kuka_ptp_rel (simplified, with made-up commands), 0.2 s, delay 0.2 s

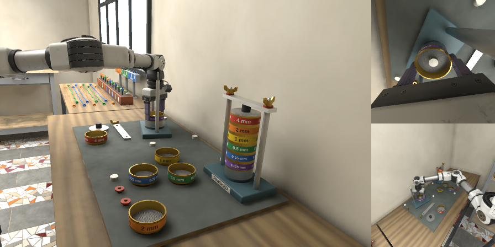R joints 23 99 -99 81 -80 83 -77, 806 176 945, 0 1 -100, -72 -70 -1, 80. Torso joints 675. Base. Camera 698 -916 1264, 21 93 -30, 98 -20 5

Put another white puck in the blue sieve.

PTP_REL {A1 0.06, A2 0.59, A3 0.52, A4 -0.04, A5 0.50, A6 0.61, A7 -0.07}
GRIP(92.0)
